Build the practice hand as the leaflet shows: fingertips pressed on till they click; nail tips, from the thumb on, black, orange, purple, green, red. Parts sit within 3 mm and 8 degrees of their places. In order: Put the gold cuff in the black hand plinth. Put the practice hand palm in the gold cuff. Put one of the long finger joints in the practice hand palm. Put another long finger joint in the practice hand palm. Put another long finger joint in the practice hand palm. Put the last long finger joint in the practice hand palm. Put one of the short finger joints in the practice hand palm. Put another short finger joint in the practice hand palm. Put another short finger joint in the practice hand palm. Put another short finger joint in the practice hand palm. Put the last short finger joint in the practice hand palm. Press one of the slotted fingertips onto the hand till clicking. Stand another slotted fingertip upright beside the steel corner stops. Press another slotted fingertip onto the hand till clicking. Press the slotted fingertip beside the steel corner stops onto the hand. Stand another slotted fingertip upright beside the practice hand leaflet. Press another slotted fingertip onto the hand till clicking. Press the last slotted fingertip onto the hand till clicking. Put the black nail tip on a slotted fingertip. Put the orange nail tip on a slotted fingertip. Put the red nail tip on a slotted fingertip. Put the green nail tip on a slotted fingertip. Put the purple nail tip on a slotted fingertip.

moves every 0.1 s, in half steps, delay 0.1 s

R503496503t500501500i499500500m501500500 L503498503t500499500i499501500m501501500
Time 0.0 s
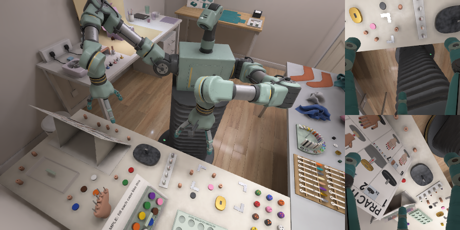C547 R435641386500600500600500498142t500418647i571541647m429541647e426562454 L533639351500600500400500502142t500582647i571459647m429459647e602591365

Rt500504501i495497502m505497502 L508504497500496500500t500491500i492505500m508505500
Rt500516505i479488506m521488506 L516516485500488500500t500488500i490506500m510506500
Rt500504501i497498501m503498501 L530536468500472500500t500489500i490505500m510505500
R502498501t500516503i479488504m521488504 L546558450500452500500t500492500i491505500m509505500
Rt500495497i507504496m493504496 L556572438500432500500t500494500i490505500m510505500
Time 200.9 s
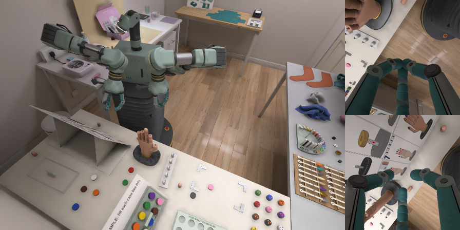C547 R433656402481589458537546581032t500475646i521512646m479512646e377586440 L494644401503600497430504572000t500508647i506496647m493497647e556595431

R537502497469404502500 L528436519505478504500
R535502496470404498500 L515462510
R536504494468404494500e410556497 L506480505
R538504493471404488500e400576496 Li495502497
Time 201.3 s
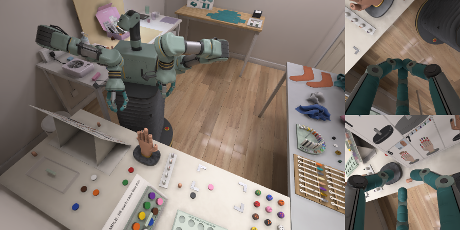C547 R440656401507579440490561579032t500475646i521512646m479512646e369589440 L500632404500600500420499560000t500508647i506496647m493497647e559592437

R541506493471404485500e397594493
R543512493473404482500e403610490 Lm505503497
R545516491477408480500e420610489 Lt500497498
R536522492483422480500e440598490
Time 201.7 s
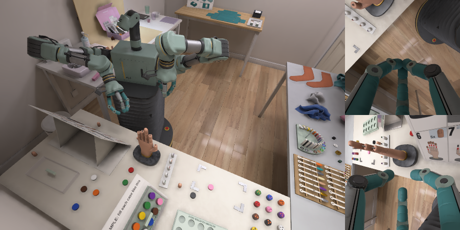C547 R448658399546568443457573553032t500475646i521512646m479512646e353602439 L500631404500600501420499560000t500508647i506496647m493497647e559591438

R525524492487440484500
R514516496492464488500
hold
hold
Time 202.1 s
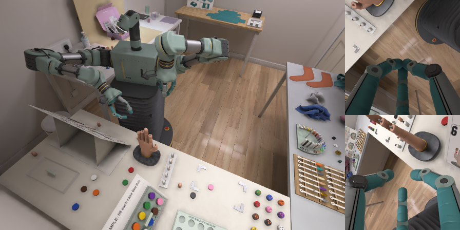C547 R454661398570559460449581529032t500475646i521512646m479512646e345615438 L500631404500600501420500560000t500508647i506496647m493497647e559591438

hold
hold
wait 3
L497498503t500496498
R500498503
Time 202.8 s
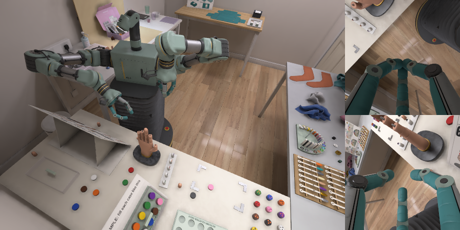C547 R454662398572558461449582527032t500475646i521512646m479512646e345617438 L500631404500600501420500560000t500508647i506496647m493497647e559591438

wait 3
Re506478505
Re512458510 Lm504503497
Re519442514
Re521438515
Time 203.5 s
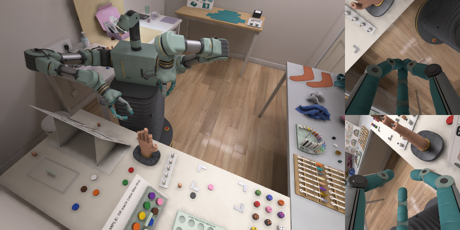C547 R454662398572558461449582527032t500475646i521512646m479512646e345614438 L500631404500600501420500560000t500508647i506496647m493497647e558591438

Re522444514
hold
hold
hold
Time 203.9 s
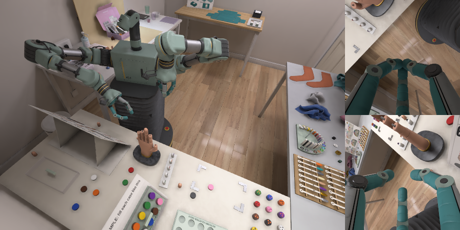C547 R454662398572558461449582527032t500475646i521512646m479512646e348605441 L500631404500600501420500560000t500508647i506496647m493497647e559591438

hold
R499516502
R500536503
R499570502e489576467
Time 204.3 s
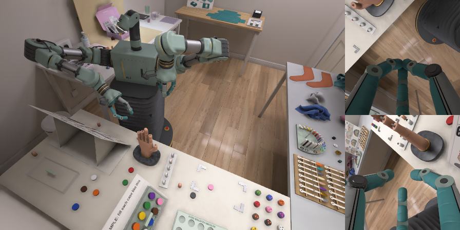C547 R454662398572558461449582527032t500475646i521512646m479512646e349605441 L500631404500600501420500560000t500508647i506496647m493497647e559591438

R499596502e487604460 Lm505503497
R499620502e490630457
R500630503498500499500e490640462
R500630503e489648472
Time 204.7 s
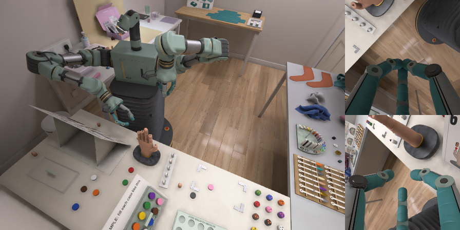C547 R454676398572558461449582527032t500475646i521512646m479512646e347620435 L500631404500600501420500560000t500508647i506496647m493497647e559591438

R500622503e486654485
R500598503e487634497
R497572503500500500500e490608505
R499542502
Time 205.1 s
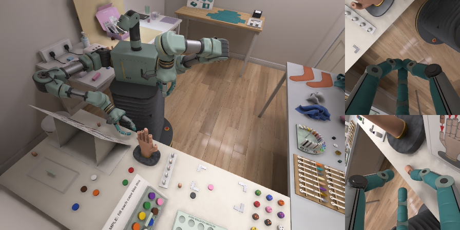C547 R454697398572557461449582527032t500475646i521512646m479512646e345644431 L500631404500600501420500560000t500508647i506496647m493497647e558591438

hold
hold
hold
hold
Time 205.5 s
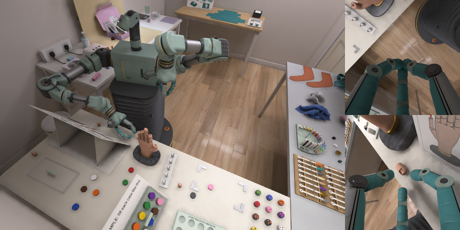C547 R454702398572557461449582527032t500475646i521512646m479512646e345652432 L500631404500600501420500560000t500508647i506496647m493497647e558591438

R508498497500498500500
R518500492
R527504487500496500500
R532506485500496500500
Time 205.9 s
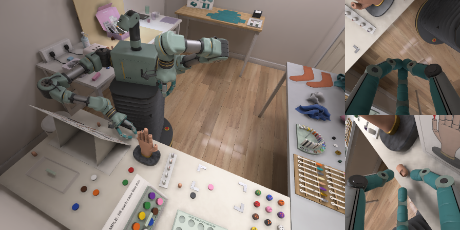C547 R456702397573557462449582526032t500475646i521512646m479512646e346652431 L500631404500600501420500560000t500508647i506496647m493497647e558591438

R530510486
R526512488
R523514491
R521512491
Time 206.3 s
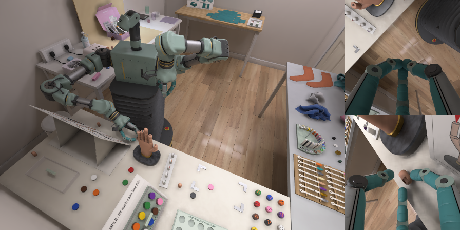C547 R461704394573557463449582526032t500475646i521512646m479512646e350653428 L500631404500600501420500560000t500508647i506496647m493497647e558591438

R514508496
hold
R502500501
Rt500504500i497499500m503499500
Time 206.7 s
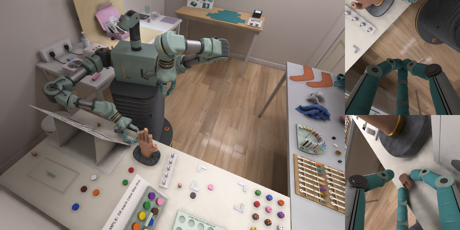C547 R463706393573557463449582526032t500475646i521512646m479512646e353655427 L500631404500600501420500560000t500508647i506496647m493497647e558591438

Ri497498500m503498500
Rt500504500i497498500m504498500
Rt500504500i497498500m504498500
Rt500504500i496498500
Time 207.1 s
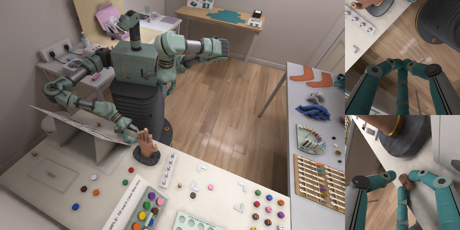C547 R463706393573557463449582526025t500479646i518510646m482510646e353655427 L500631404500600501420500560000t500508647i506496647m493497647e558591438

Rt500504500m504498500
Rt500504500i496498500m504498500
Rt500504500i500501500m499500500
Rt500504500m499501500
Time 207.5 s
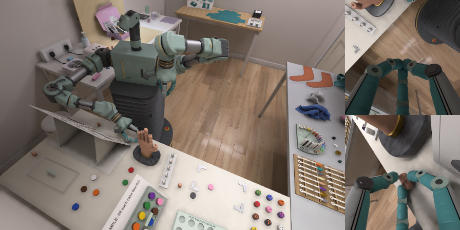C547 R463706393573557463449582526018t500484646i516509647m485508647e353655427 L500631404500600501420500560000t500508647i506496647m493497647e558591438

Rt500504500
Rt500504500
Rt500504500
Rt500504500
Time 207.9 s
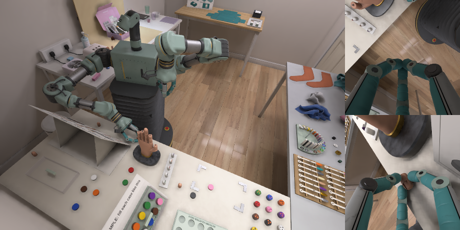C547 R463706393573557463449582526016t500489646i516510647m483509647e353655427 L500631404500600501420500560000t500508647i506496647m493497647e558591438

Rt500504500
Rt500500499i499499500m502499500
Rt500503498i495497498m506497498
Rt500502498m505497498
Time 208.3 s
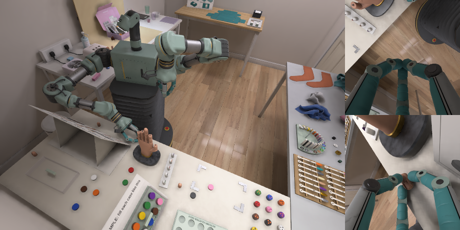C547 R463706393573557463449582526015t500491646i516509647m484509647e353655427 L500631404500600501420500560000t500508647i506496647m493497647e558591438

Rm504498498
hold
R499494502
R499488502
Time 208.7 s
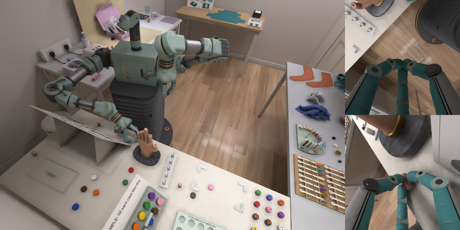C547 R463706393573557463449582526012t500492646i516509646m485508646e353655427 L500631404500600501420500560000t500508647i506496647m493497647e558591438

R499480502
R500472503e500472497
R500464503e500466497
R500458503e500460497
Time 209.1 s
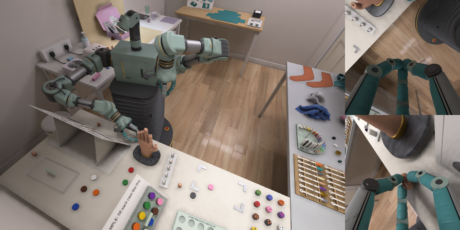C547 R463703393573557463449582526012t500492646i515509646m485508646e353653427 L500631404500600501420500560000t500508647i506496647m493497647e558591438

R500458503e503462497
R499462502e501466498
R500474503e498478499
Ri496497498m504498498e500488500
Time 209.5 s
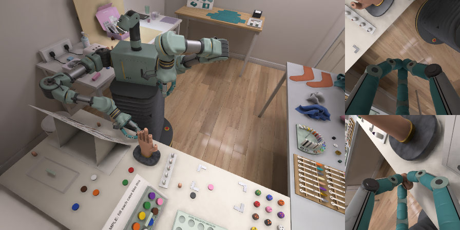C547 R463697393573557463449582526012t500492646i515509646m485508646e353647426 L500631404500600501420500560000t500508647i506496647m493497647e558591438

Rt500502499
R497496503
Ri495498498
hold
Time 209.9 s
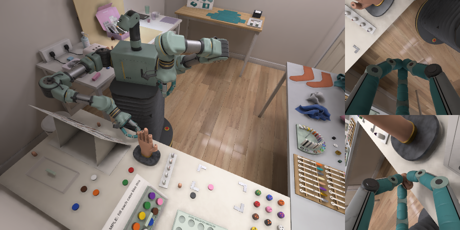C547 R463696393573557463449582526012t500492646i516508646m485508646e353646426 L500631404500600501420500560000t500508647i506496647m493497647e558591438

R500488503t500503499
R500468503m504498498
R500438503
R499404502e502412507
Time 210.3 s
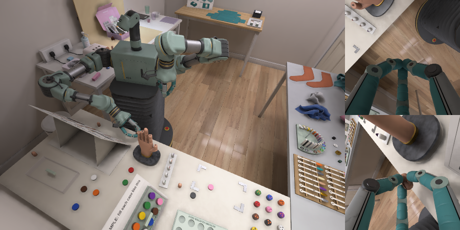C547 R463694393573557463449582526012t500492646i515508646m485508646e353644426 L500631404500600501420500560000t500508647i506496647m493497647e558591438

R499378502e500382516
R500364503i495497498e504370522
R499376504e506384526
R500398503e505410525
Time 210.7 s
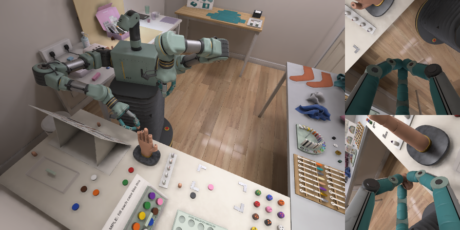C547 R463675393573557463449582526012t500492646i515508646m485508646e353628428 L500631404500600501420500560000t500508647i506496647m493497647e559591438

R500432503e503442518
R500462503e502470510
Re502486504
hold
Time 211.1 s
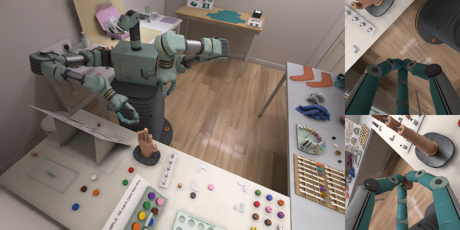C547 R463664393573557463449582526012t500492646i515508646m485508646e354616432 L500631404500600501420500560000t500508647i506496647m493497647e558591438

hold
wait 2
B500501501
B500508507
B499521518
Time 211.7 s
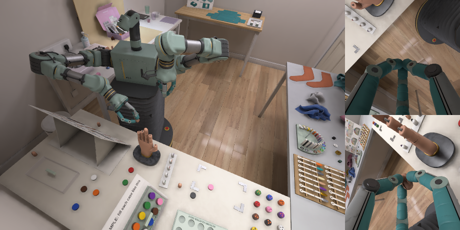C547 R463664393573557463449582526012t500492646i515508646m485508646e354615432 L500631404500600501420500560000t500508647i506496647m493497647e559591438

B498535531
B497547541
B497554548
B496556549
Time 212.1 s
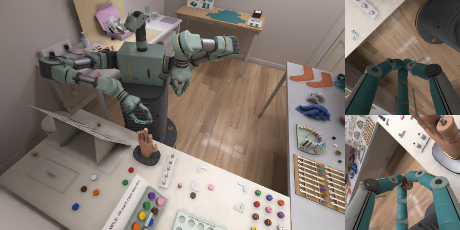C547 R486664393576557470447582521012t500492646i515508646m485508646e374615422 L521631407500600501415500553000t500508647i506496647m493497647e578592446

B496552546
R489496504 B497544539
B498533530
B499519518
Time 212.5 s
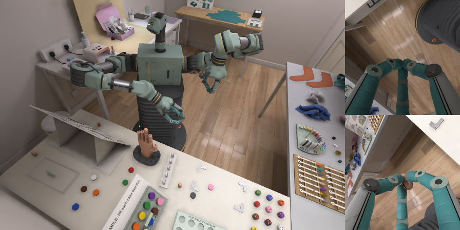C547 R525664397579558480444582514012t500492646i515508646m485508646e408615411 L559631416499600500409499540000t500508647i506496647m493497647e607591462

hold
Lm504503497
hold
hold
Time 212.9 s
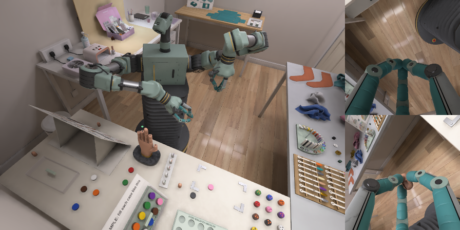C547 R532664399580557483444582512011t500492646i515508646m485508646e415615409 L565631419500600501407500538000t500508647i506496647m493497647e613591465

hold
hold
hold
Rt500502499i494498497
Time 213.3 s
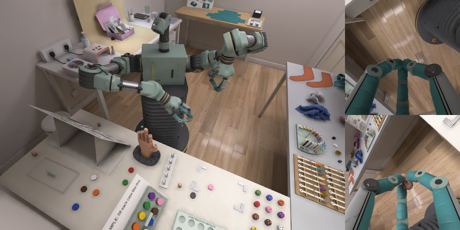C547 R532664399580557483444582512011t500492646i515508646m485508646e416615409 L565631419500600501407499538000t500508647i506496647m493496647e613591466

hold
hold
hold
hold
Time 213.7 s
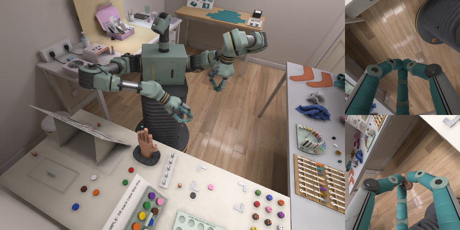C547 R532664399580557483444582512011t500492646i514508646m485507646e416615409 L565631419500600501407500538000t500508647i506496647m493496647e613591466

R498496496500494506500
R497490485501488511500
R501492472501482517500 Lm505503497
R503500466501476520500e522508490
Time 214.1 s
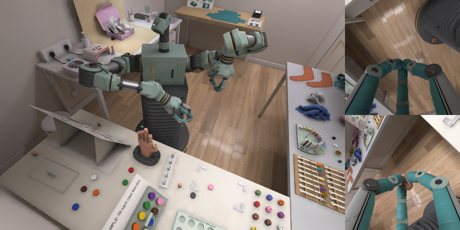C547 R532664398579560485441580511011t500492646i514508646m485507646e417612410 L565631419500600501407500538000t500508647i506496647m493496647e613591466

R503510466501472520500e524546476
R503514466502468523500e529562470
R501522459499460531500e553566466
R502530452496448541500e587548469
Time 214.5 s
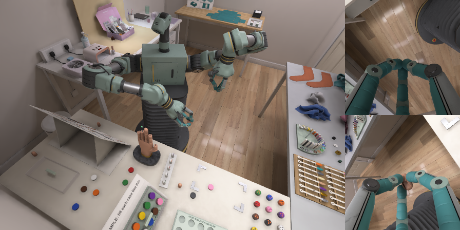C547 R532666392573569496431573503011t500492646i514508646m485507646e421615408 L565631419500600501407500538000t500508647i506496647m493496647e613591466

R505538449492438549500e620524477
R506540450488430553500 Li496502497
R508538451481426555500
R508536451474426554500
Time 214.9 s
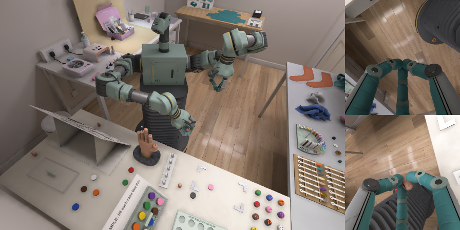C547 R533672383551585513418553477011t500492646i514508646m485507646e438620404 L565631419500600501407500538000t500508647i506496647m493496647e613591466

R505536451468426552500
R504536453464426548500
R504538453458426543500i496498498m505498498
R502538452453426539500
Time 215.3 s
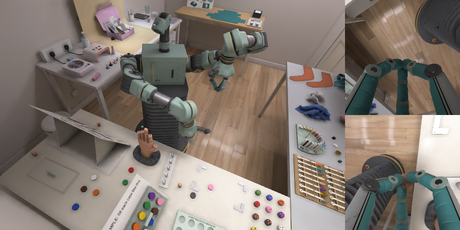C547 R533680375518598513425522437011t500492646i514508646m485507646e464618407 L565631419500600501407500538000t500507647i506496646m493496646e613591466

R501544453449426535500
R501548450445426530500
R499556449444428523500
R499562449443430517500
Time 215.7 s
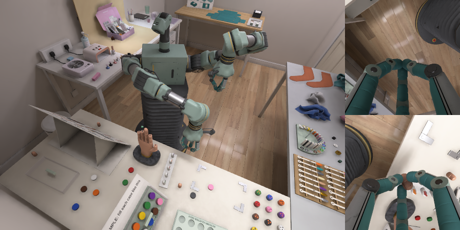C547 R534687366497599488457488411012t500492646i515508646m485507646e476619411 L565631419500600501407500538000t500507647i506496646m493496646e613591466

R498562456451438511500 Li495503498
R499554470464454506500
R500538487477470502500
R498520496
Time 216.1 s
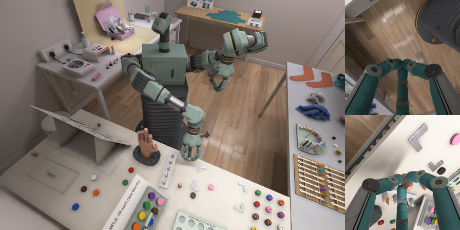C547 R534697357498591460492460409012t500492646i515508646m485507646e474621410 L565631419500600501407500538000t500508647i506496647m493496646e613591466

hold
R499500502497498500500
hold
hold
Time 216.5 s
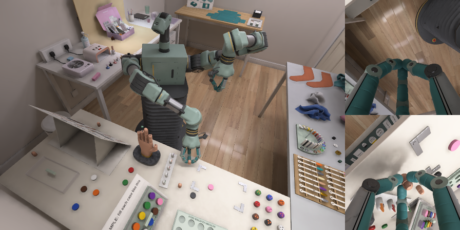C547 R534700356501589455498455411012t500492646i515508646m485507646e473621409 L565631419500600501407500538000t500508647i506496647m493496646e613591466

R499508504
R499518504
R500526506
R500526503
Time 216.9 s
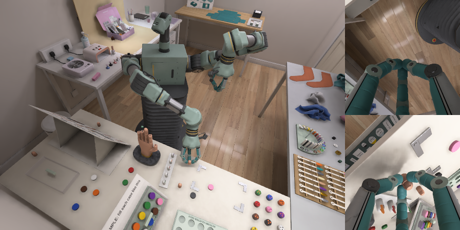C547 R534701356501589454498454411012t500492646i515508646m485507646e473622409 L565631419500600501407500538000t500508647i506496647m493496646e613591466

R499520502
R499516502
hold
R497504503i497498499m504499499
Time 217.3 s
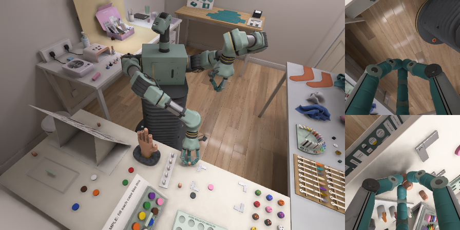C547 R534705356501589454498454411012t500492646i515508646m485507646e474625409 L565631419500600501407500538000t500508647i506496647m493496646e613591466

Rt500501500i499499500m501500500
Rt500499500i501500500m499500500
Rt500498500i502501500m498501500
Rt500496500i503502500m497502500
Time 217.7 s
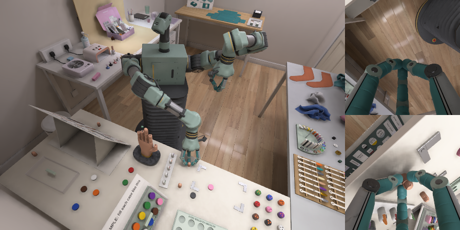C547 R534706356501589454498454411013t500492646i516508646m484508647e474625409 L565631419500600501407500538000t500508647i506496647m493496646e613591466

Rt500495500i504503500m496502500
Rt500487500i506504500m494504500
Rt500488500i504503500m497503500
Ri501501500m499502500
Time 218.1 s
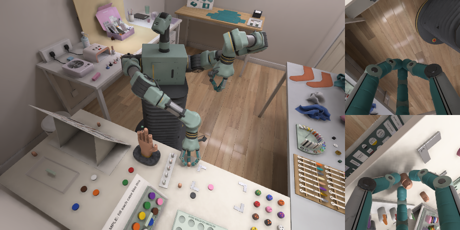C547 R534706356501589454498454411023t500486646i520511646m480510646e474625409 L565631419500600501407500538000t500508647i506496647m493496646e613591466

Rt500492501
Rt500493502
R497494503t500492502
R497488503t500492503
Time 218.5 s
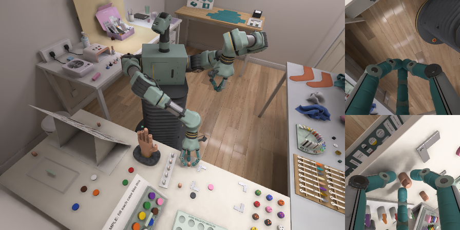C547 R534706356501589454498454411030t500479645i521512646m479512646e474625409 L565631419500600501407500538000t500508647i506496647m493496646e613591466

R497478503
R497468503
R499458502t500499501 Lm506504497
R499452502t500503499
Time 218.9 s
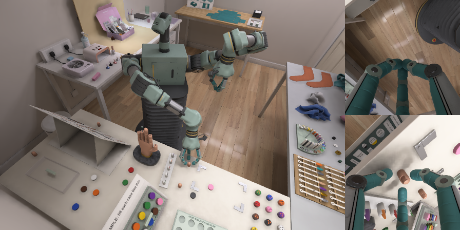C547 R534703357501589455498455411035t500472648i521511646m479512646e473624409 L565631419500600501407500538000t500508647i506496647m493496646e613591466

R497458503t500504499
R497466503 Lm505503497
R497478503
Rt500501500
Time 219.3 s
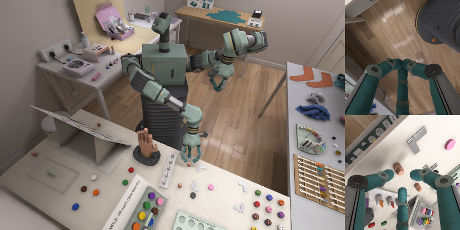C547 R534696357501589454498454411032t500475647i521511646m479512646e473620410 L565631419500600501407500538000t500508647i506496647m493496647e613591466

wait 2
R499496502
hold
R492490506t500502499i499500500m502499499
R483480514501502498500t500505498i495498498m506497498
R466460524504508498500t500502500i499500500m501499500
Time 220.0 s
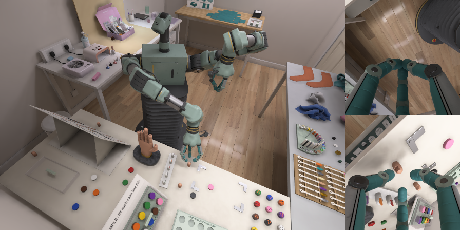C547 R534696357501589455498455411032t500476647i521512646m479512646e473619410 L565631419500600501407500538000t500508647i506496647m493496647e613591466

R449440538508514499500t500504499i496498499m504498499
R433422548514522499500t500499501i501500501m499501501 L493502496t500498499i497502498m504502498
R422412557517526499500 L489512485500496500500t500505499i504498499m497499499
R418406559518532497500m498501501 L480530465500492500500t500513500i512493500m489494500
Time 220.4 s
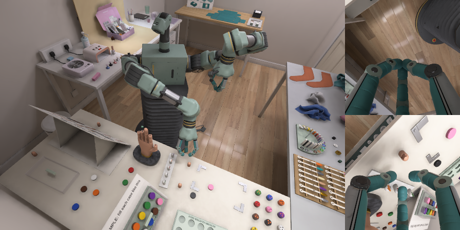C547 R527688362499591458492458410024t500480646i517510645m483510645e466610411 L565631418500600501407500538000t500508647i506496647m493496647e613591466

R417404560521536497500 L470550443500486500500t500515500i514492500m487493500
R417404560522538496500 L462566425500478500500
R417406560524540494500 L455576414500472500500t500505500i506497500
R417406560524540494500 L452582409498468499500t500501500i502499500m498498500
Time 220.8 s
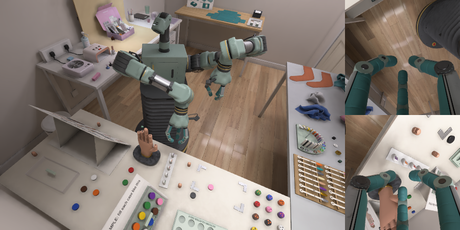C547 R514673371493595469474468409027t500478646i519510646m481511646e454598415 L561638410500600501405499531026t500522646i518490647m482491646e610594458

R417406560523540491500 L451584407498464499500
R418406561523540491500 L451584407497462500500t500499500i499500500
R417406560522540490500 L451584407497460500500
R415404562520538489500 L452584406497458500500
